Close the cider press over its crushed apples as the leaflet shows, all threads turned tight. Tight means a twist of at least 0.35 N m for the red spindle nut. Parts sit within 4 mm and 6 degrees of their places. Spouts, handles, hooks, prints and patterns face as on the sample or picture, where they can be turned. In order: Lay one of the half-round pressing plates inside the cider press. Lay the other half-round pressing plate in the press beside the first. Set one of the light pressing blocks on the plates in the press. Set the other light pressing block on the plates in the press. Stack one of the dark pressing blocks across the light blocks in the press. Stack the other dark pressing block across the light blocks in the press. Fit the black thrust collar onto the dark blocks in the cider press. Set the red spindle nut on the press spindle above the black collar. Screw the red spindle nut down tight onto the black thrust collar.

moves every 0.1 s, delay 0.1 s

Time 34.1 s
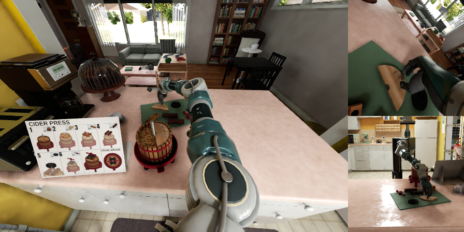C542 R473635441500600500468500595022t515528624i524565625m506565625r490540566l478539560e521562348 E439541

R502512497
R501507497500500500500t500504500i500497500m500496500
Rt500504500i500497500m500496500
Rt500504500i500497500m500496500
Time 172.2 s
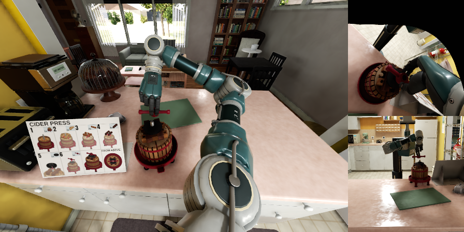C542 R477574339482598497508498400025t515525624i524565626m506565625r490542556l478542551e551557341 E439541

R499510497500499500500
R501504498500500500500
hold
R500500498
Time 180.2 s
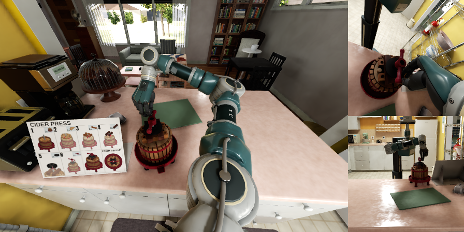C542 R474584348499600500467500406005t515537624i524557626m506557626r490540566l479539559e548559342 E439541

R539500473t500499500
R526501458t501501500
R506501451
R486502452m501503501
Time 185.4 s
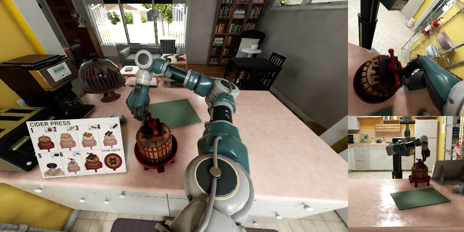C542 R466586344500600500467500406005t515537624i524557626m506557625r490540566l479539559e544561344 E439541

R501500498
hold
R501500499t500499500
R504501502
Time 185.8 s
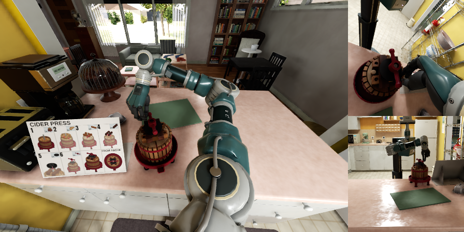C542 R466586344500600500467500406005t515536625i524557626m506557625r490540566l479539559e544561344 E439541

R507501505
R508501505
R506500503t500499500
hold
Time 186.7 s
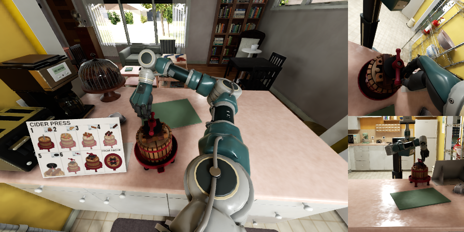C542 R469586347500600500467500406006t514536624i524557626m506557625r490540566l479539559e546561343 E439541

R508501501
R503501499
hold
hold
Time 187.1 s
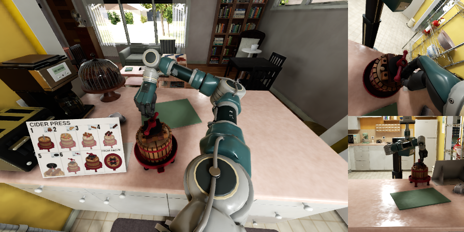C542 R473586348500600500467500406006t515536624i524557626m506557625r490540566l479539559e549560342 E439541

R506500499i500499500
R511501499
R512501499
R508501498
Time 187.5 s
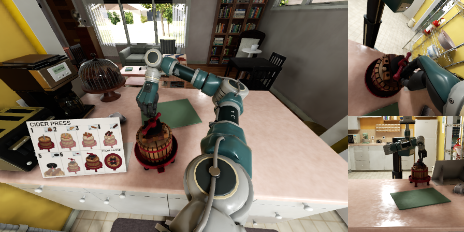C542 R475587348500600500467500406005t515536624i524556626m506557625r490540566l479539559e551560341 E439541

R504500498
hold
Ri500501500
hold
hold
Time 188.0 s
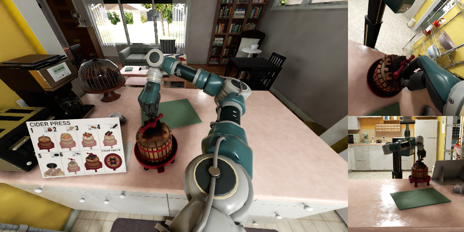C542 R477587348500600500467500406005t515536624i524556625m506557625r490540566l479539559e552559340 E439541

R505500498
R509500497
R510500496
R507500496
R504500496
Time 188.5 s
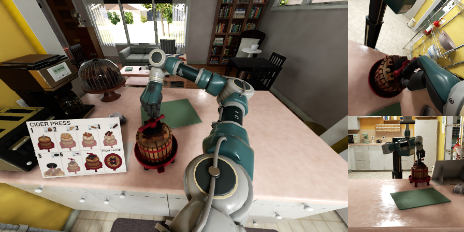C542 R479586348499600500467500406005t515536624i523556625m506557625r490540566l479539559e555559339 E439541

hold
Ri501502500
Ri501503501
R502500498
R505500496i501504501
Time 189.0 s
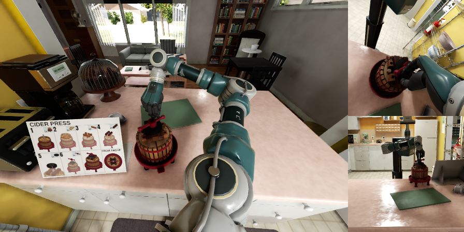C542 R480586348499600500467500406005t515536624i523555625m506557625r490540566l479539559e555559339 E439541

R508500494
R508500494i501504501
R507500495
Ri502506502
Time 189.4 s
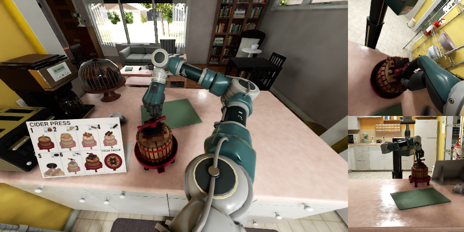C542 R482586347499600500467500406004t515536624i523554624m506557625r490540566l479539559e558558338 E439541

Ri502507502
Ri503508503
Ri503509503
hold
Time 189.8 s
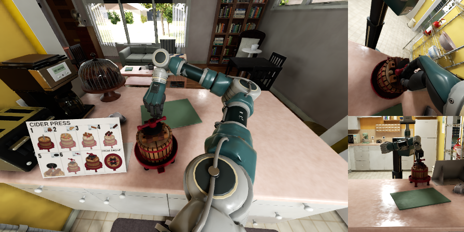C542 R482586347499600500467500406004t515536624i523554624m506557625r490540566l479539559e558558337 E439541

R504501495i503510503
R505501494
R506501494i503511503
hold
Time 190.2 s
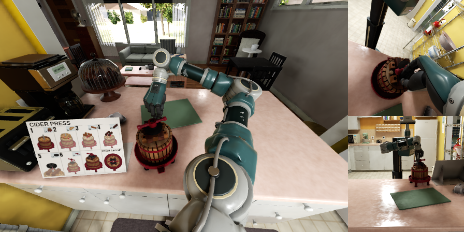C542 R483586346499600501467500406004t515536624i523554625m506557625r490540566l479539559e559557337 E439541

hold
Ri503512502
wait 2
R505501494i504512503
R507501492i504512503
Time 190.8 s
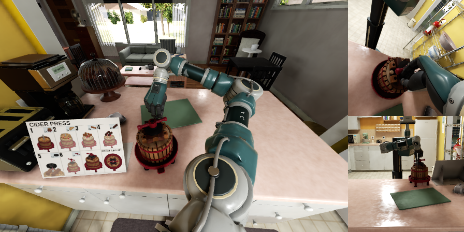C542 R483586346499600500467500406005t515536624i523555624m506557625r490540566l479539559e559557336 E439541

R507501492i504513504
R505501494
hold
Ri501507501
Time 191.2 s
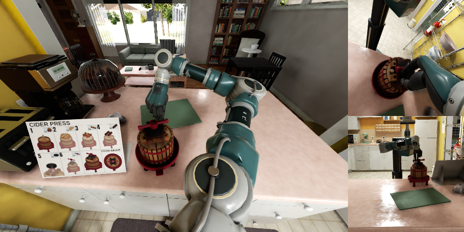C542 R485586345499600501467500406007t515536624i525560627m506557625r490540566l479539559e561557336 E439541

Ri501506501
Ri500505501
R499500497i500503501
R494499499i500502500
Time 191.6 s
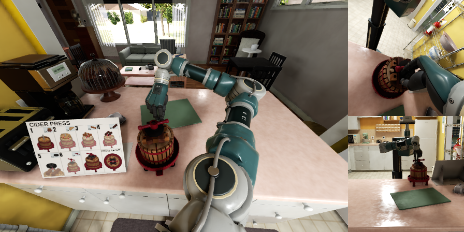C542 R485586345500600500467500406008t515536624i525562627m506557625r490540566l479539559e561557336 E439541

R489497500
R490487501i500500499
R495477499t500497500i499498499m500503500
R502467490502500501500t500492500i499503499m500509500
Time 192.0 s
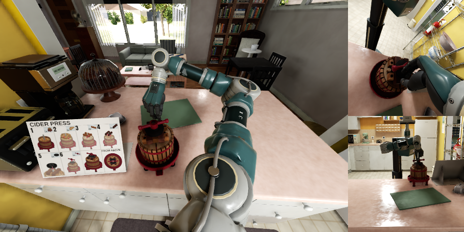C542 R482584345500600500467500406009t515536624i525563627m506557625r490540566l479539559e557558338 E439541

R507463479505500502500t500486500i499509499m500514500
R513465467508500503500t500483500i499515500m500517500
R516470459510500504500t500482500i500517500m500518500e516497492
R518473455511500504500t500482500i500518500m500518500e517499491
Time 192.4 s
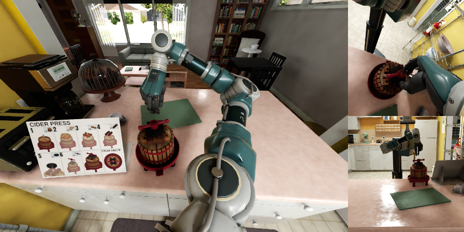C542 R484570339497600506467505406031t515524625i524570625m506570625r490540566l479539559e558557337 E439541

R517474457511500505500t500481500i500518500m500518500e511501494
R515477461509500504500t500481500i500518500m500518500
R513480466508500503500t500481499i500514500m500518500
R510486475505500502500t500486498i500509499m500514499
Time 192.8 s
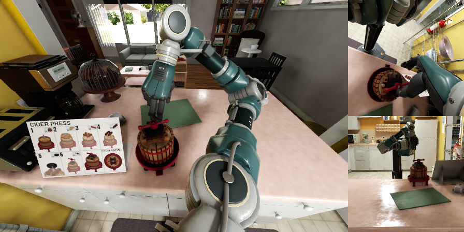C542 R490559323491597522466518407077t515501625i524593626m506593626r490540566l479539559e563557335 E439541

R506491483503500502500i500507498
R502496491m500503500
hold
R500501498500500499500
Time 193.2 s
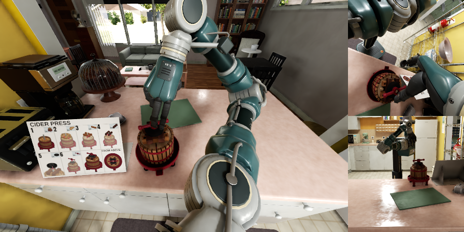C542 R493555316488595527466522409096t515488623i524605624m506606625r490540566l479539559e562557335 E439541

R500501499
hold
hold
hold
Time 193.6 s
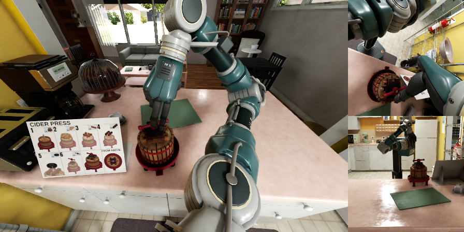C542 R493555316489596527466522409096t515488623i524606624m506606626r490540566l479539559e562557335 E439541

hold
hold
hold
hold
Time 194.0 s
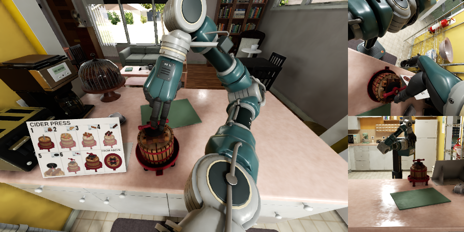C542 R493555316489596527466522409096t515488623i524606624m506606626r490540566l479539559e562557335 E439541

hold
hold
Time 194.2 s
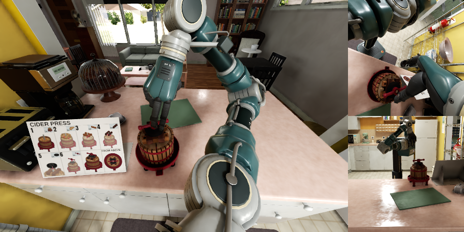C542 R493555316489596527466522409096t515488623i524606624m506606626r490540566l479539559e562557335 E439541

hold
hold
hold
hold
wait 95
done
